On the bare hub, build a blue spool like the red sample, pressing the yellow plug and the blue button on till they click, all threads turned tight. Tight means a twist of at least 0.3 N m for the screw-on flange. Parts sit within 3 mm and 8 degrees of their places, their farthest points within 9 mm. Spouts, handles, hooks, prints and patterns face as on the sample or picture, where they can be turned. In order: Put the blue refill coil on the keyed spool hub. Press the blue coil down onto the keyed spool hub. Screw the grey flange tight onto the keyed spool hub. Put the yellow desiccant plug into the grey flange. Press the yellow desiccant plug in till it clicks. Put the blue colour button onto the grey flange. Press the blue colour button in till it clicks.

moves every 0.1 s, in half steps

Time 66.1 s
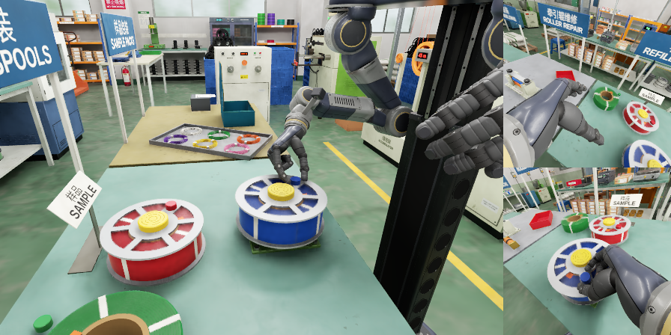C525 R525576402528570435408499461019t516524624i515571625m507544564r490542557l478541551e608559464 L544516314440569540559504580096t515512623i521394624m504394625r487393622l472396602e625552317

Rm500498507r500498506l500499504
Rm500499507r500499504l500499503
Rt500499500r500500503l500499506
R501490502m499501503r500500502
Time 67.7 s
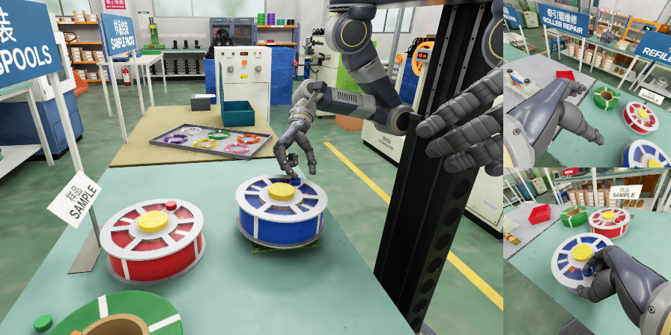C525 R530574405533571437408508461021t515520624i519569624m506544574r490540566l478539559e608559465 L544516314440569540559505580096t515512623i521394624m504394625r487393622l472396602e625552318

Ri494508502
R513542499509498490500i493509502
Ri493510502
R511538498i492511502
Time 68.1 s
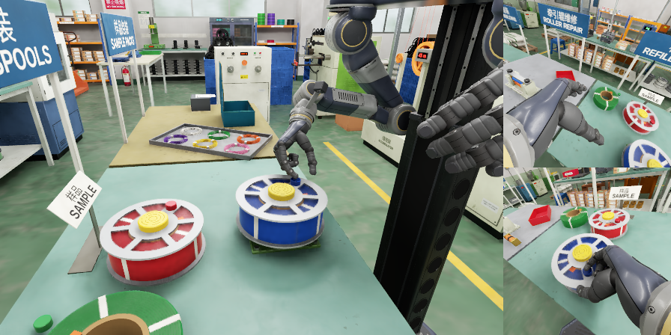C525 R530574405532570436408507462021t515520624i518569624m506544574r490540566l478539559e609558465 L544516314440569540559505580096t515512623i521394624m504394625r487393622l472396602e625552318

R511528498i491512502
R510518500i491513502
R508510500i492512502
R506504501i492511501
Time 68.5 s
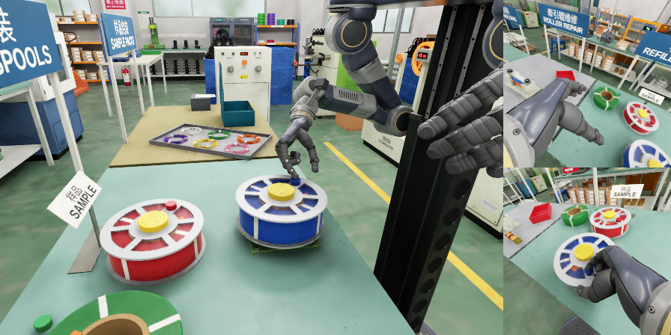C525 R531572404534571438408510461024t515520624i514575626m506544574r490540566l478539559e608559465 L544516314440569540559505580096t515512623i521394624m504394625r487393622l472396602e625552317

R501496502
R500488502
R500476502i496505499
R500476502i501495499
